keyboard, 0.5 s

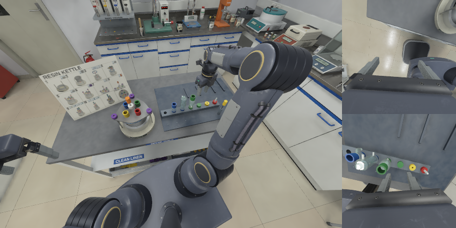R 189 487 503, 0 100 0, 84 0 54, 44. L -427 372 79, 0 100 0, 93 0 37, 110. Base. Head -22 55. Camera 658, 0 82 57, 100 0 0

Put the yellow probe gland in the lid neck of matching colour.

R> d57 f75 w16 e5
